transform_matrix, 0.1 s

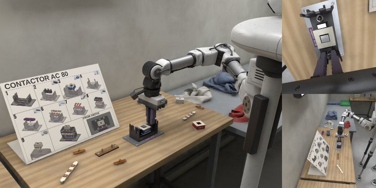R 579 241 920, 1 -1 -100, 96 27 1, 12. Base. Camera -334 789 1465, 82 -44 -37, -47 -88 2
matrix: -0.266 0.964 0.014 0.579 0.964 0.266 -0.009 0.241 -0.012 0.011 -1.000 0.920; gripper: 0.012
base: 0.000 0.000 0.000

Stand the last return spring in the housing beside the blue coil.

gripper: 0.027
